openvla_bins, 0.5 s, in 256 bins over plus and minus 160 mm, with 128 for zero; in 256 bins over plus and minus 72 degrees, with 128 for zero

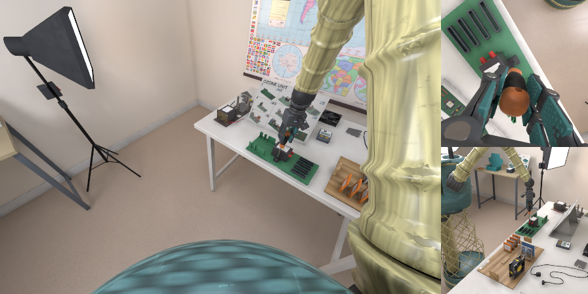R 313 -49 793, -1 67 74, -100 -1 -1, 31. Camera 730, 0 -70 -72

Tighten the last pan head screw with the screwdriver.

128 126 127 128 133 133 49
